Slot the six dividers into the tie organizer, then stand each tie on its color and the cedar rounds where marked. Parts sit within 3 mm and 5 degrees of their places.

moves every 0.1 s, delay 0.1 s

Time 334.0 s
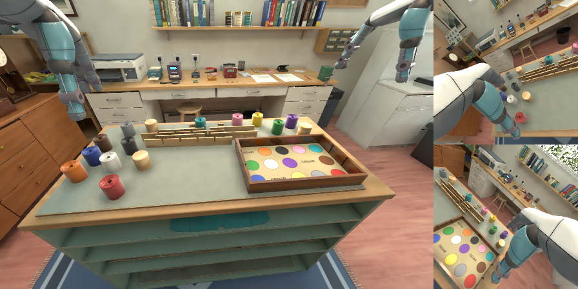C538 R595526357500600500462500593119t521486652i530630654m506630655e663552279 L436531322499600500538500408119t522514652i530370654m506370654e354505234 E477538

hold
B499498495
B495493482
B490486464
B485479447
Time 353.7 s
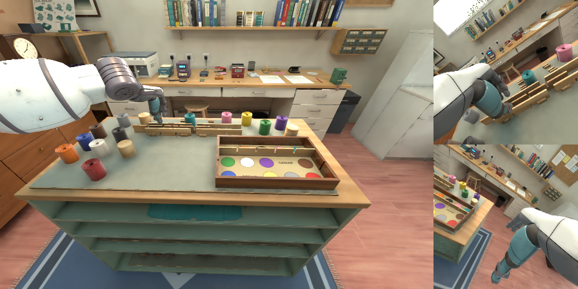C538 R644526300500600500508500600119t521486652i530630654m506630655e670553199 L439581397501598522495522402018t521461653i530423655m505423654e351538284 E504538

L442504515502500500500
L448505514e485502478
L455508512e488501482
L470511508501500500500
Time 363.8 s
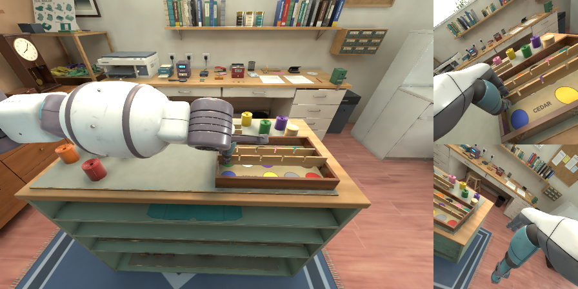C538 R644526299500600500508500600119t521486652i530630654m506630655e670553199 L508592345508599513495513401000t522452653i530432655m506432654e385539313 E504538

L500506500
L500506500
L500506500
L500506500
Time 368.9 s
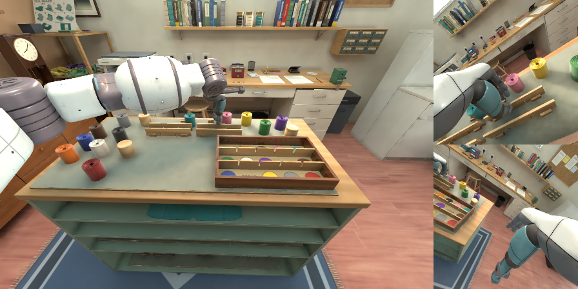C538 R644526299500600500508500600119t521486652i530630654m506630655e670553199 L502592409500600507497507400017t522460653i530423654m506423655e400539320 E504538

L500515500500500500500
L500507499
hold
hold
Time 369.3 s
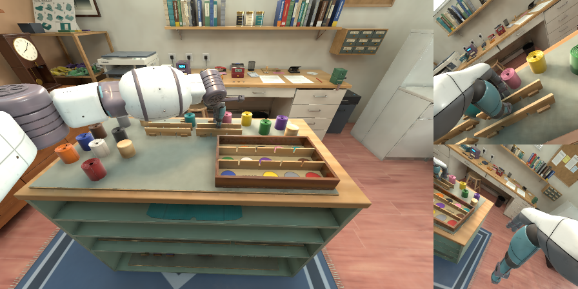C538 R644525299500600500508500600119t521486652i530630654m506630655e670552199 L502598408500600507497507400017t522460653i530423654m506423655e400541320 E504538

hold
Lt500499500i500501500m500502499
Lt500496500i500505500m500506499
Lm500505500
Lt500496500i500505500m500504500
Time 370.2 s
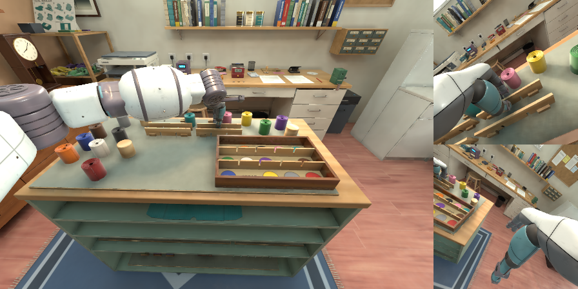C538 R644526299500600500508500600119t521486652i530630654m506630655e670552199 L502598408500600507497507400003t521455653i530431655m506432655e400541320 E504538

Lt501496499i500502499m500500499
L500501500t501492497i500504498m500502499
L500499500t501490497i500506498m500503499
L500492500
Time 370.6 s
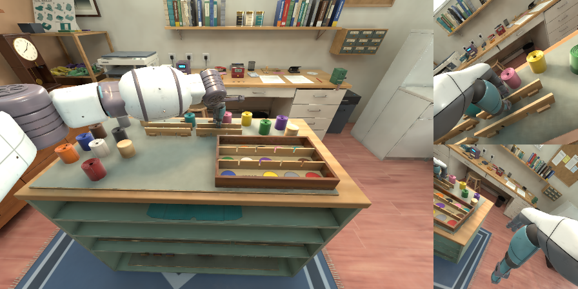C538 R644526299500600500508500600119t521486652i530630654m506630655e670552199 L502598408500600507497507400001t522454653i530432654m506432654e400541320 E504538

L501483500500502500500t500491497i499507497m500504498
L504472497500508500500e496486498
L509465492500514500500i499506498e494483497
L517466486500517500500e495483497
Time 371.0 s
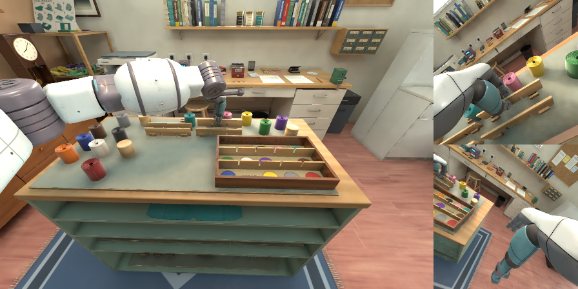C538 R644526299500600500508500600119t521486652i530630654m506630655e670552199 L503590408500600507490507401001t521454653i530433654m506432654e399539320 E504538

L524474480499519500500
L530483477499520499500
L532488475499520499500
L533493474499520499500
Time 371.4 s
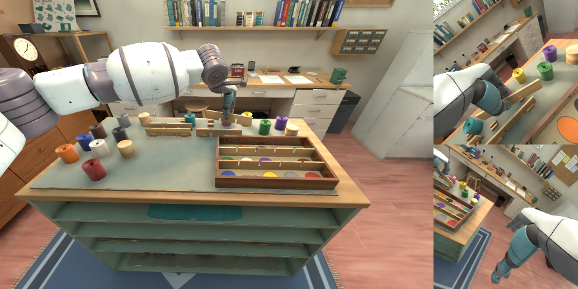C538 R644526299500600500508500600119t521486652i530630654m506630655e670553199 L513581400502600507464507407001t521454653i529433655m506432654e398534319 E504538

L533495474500520500500e507500503
L534498474500520499500e510499504
L534500474499520499500
L533500474499520499500
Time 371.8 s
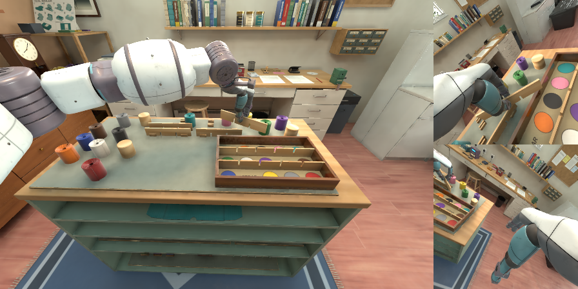C538 R644526299500600500508500600119t521486652i530630654m506630655e670553199 L527579389504600506440507421001t521454653i529433655m506432654e401534321 E504538

L533501473499520500500
L534500473499520499500
L534500474499520499500e517505506
L534500474499520499500e519504506
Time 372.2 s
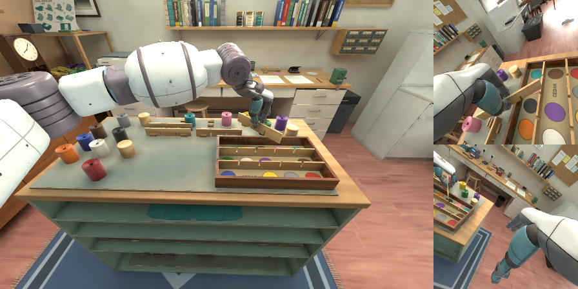C538 R644526299500600500508500600119t521486652i530630654m506630655e670553199 L540579377506600503420506441001t521454653i529433655m506432654e407537323 E504538

L533500474499520500500
L534500474499520500500
L534501474499520499500
L533502474499519499500e526509506
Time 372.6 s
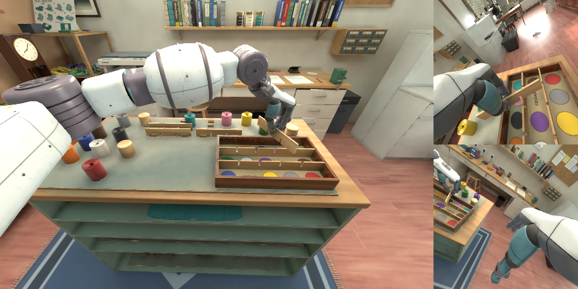C538 R644526300500600500508500600119t521486652i530630654m506630655e670553199 L554579367506600501406506466001t521454653i529433655m506432654e416539326 E504538

L533503474500519500500e530508506
L532504474500519500500e530509505
L530506477499518499500e529512504
L521510484499513499500
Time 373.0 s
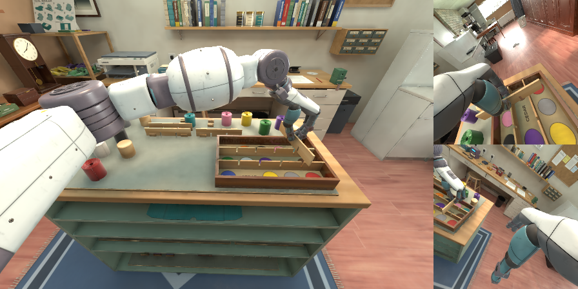C538 R644526299500600500508500600119t521486652i530630654m506630655e670552199 L567580356506600499401506492001t521454653i529433655m506432654e428542328 E504538

L511511491499508500500
L504507496
hold
hold
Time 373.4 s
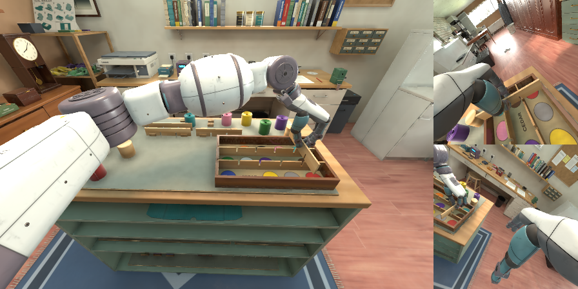C538 R644526299500600500508500600119t521486652i530630654m506630655e670552199 L572583352506600497400506502001t521454653i529433655m506432654e434546328 E504538

hold
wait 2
L500502501500501499500
L500504501499501498500
L500505500499501499500
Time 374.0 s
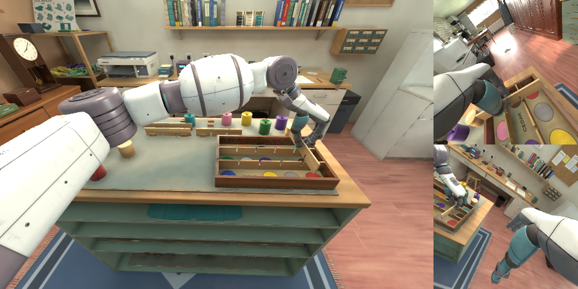C538 R644526299500600500508500600119t521486652i530630654m506630655e670552199 L572583352507600497400507503001t521454653i529433655m506432654e434546329 E504538

L500504500
L500504500
L500505500
L500504501
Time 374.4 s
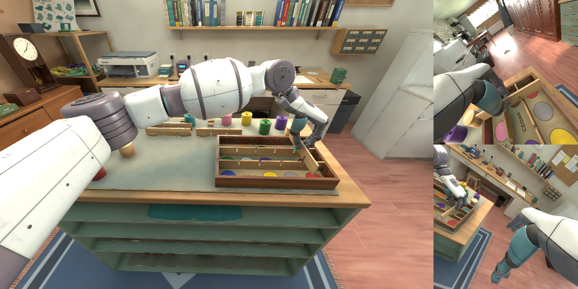C538 R644526299500600500508500600119t521486652i530630654m506630655e670552199 L572585352508600496400508503001t521454653i529433655m506432654e434548328 E504538

L500503502
L500503502
L500505500
L500506500
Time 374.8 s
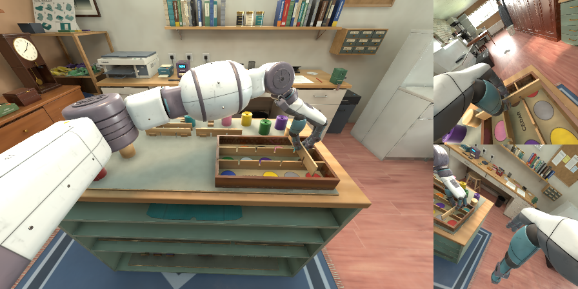C538 R644526299500600500508500600119t521486652i530630654m506630655e670552199 L572587353508600496400508503001t521454653i529433655m506432654e434549328 E504538

L500507500501500500500
L500506500
L499506499502500500500
L500506500t499491497
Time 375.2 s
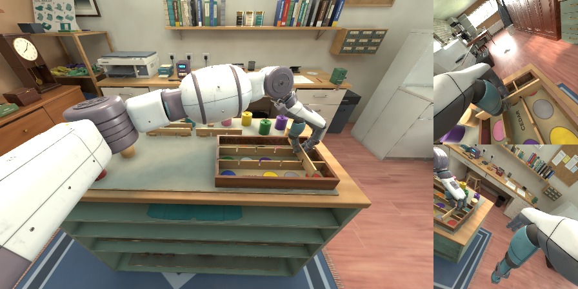C538 R644526299500600500508500600119t521486652i530630654m506630655e670552199 L572589353508600497400508504001t521454653i529433655m506432654e434551328 E504538

L500506500
L500506500
L500506500
L500507500
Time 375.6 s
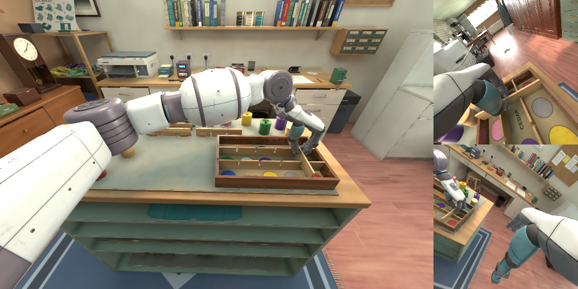C538 R644526299500600500508500600119t521486652i530630654m506630655e670552199 L572591353508600498400508504001t521454653i529433655m506433654e433552328 E504538

L500507500
L500506500e500499500
L500506500
L500506500
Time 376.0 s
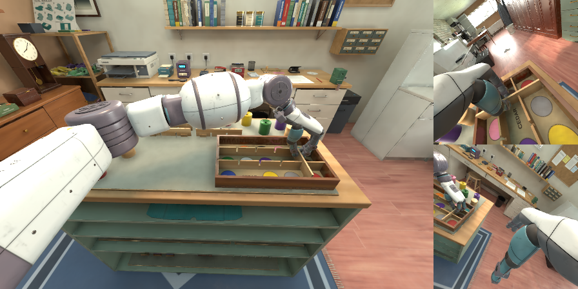C538 R644526299500600500508500600119t521486652i530630654m506630655e670552199 L572594352508600498400508504001t521454653i529433655m506432654e433553328 E504538

L500506500
L500505500
L500503500
hold
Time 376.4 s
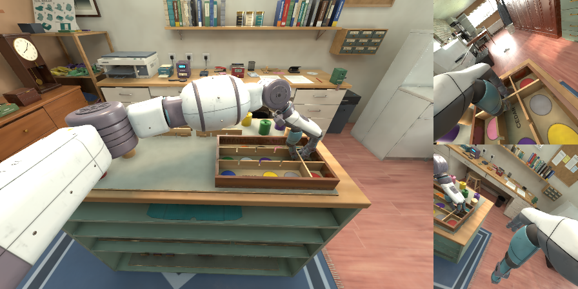C538 R644526299500600500508500600119t521486652i530630654m506630655e670552199 L572597353508600498400508504001t521454653i529433655m506432654e433554328 E504538

L500501500501500500500
hold
hold
Lt500494498i500505498m500502499
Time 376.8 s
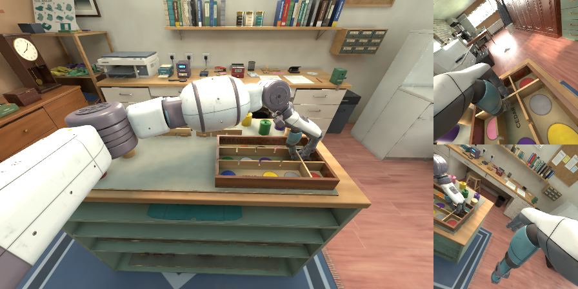C538 R644526299500600500508500600119t521486652i530630654m506630655e670552199 L572597353508600499400508504000t521453653i529433655m506432654e433554328 E504538

L500500500500501500500t500498500i500501500m500501500
Lt500501500i500499500m500499500
hold
Lt500501500i500499500m500499500
Li500499500m500499500
